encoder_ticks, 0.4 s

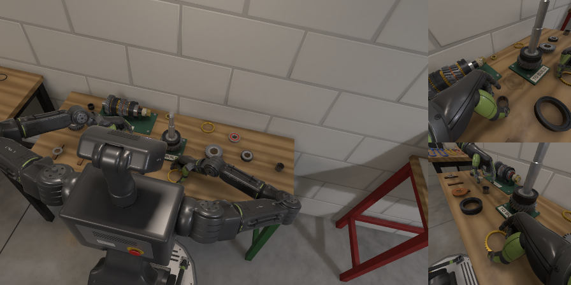R joints 54 56 -80 126 65 -38 40, 332 -49 799, -31 41 -86, 78 62 2, 39, tips 16 9 125, 15 84 125, 6 43 74, -10 40 66, -21 39 59. L joints 72 74 -89 114 100 -33 16, 425 203 841, -19 -48 -86, -93 37 -1, 31, tips 15 -15 124, 15 -79 126, 6 -44 74, -10 -40 66, -22 -39 60. Torso joints 342. Base. Camera -280 -214 1895, 60 3 -80, 20 -97 12
2663,2686,1138,3485,2790,1619,2503,39,16,9,125,15,84,125,6,43,74,-10,40,66,-21,39,59,2872,2892,1033,3344,3182,1675,2236,31,15,-15,124,15,-79,126,6,-44,74,-10,-40,66,-22,-39,60,342,0,0,2048

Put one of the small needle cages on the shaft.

2660,2686,1137,3484,2785,1620,2504,17,16,20,124,16,73,125,6,43,71,-10,40,63,-21,39,57,2872,2892,1033,3344,3183,1675,2235,31,15,-15,124,15,-79,125,6,-43,75,-10,-40,66,-21,-39,60,342,0,0,2048
